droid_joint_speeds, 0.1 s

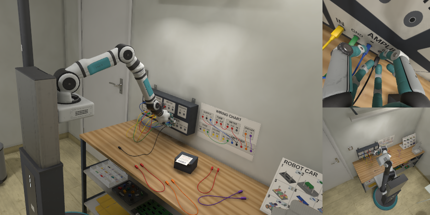R joints 12 60 92 -24 -18 123, 776 -115 934, 71 -2 -71, -24 -94 -22, 49, tips 0 -49 147, 25 -8 147, 22 30 147, -1 13 146, -9 -9 146. Torso joints 844. Base. Camera -532 -1284 1688, 68 65 -34, 72 -69 9

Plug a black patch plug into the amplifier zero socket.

[-0.01, 0.05, -0.08, -0.01, 0.03, 0.02, 0.78, 0.000, 0.000, 0.000, 0.000, 0.000, 0.000, 0.000, 0.000, 0.000, 0.000, 0.000, 0.000, 0.000, 0.000, 0.000, 0.000, 0.000, 0.000, 0.00]
